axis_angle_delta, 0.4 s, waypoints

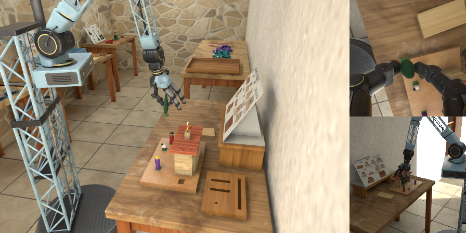R 571 -8 227, 19 11 -97, 83 -55 10, 19, tips 0 -23 175, 30 95 176, 0 20 177, -30 94 176. Camera 484 -1308 789, 9 89 -45, 99 -11 -2

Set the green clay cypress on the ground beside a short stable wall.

position: 0.2 -3.7 4.5; rotation: -0.89 0.43 0.15 5.3; gripper: 0.5; thumb: 0.0 0.9 -0.3; index: 0.0 0.0 0.0; middle: 0.0 -1.3 -0.4; ring: 0.0 0.0 0.0
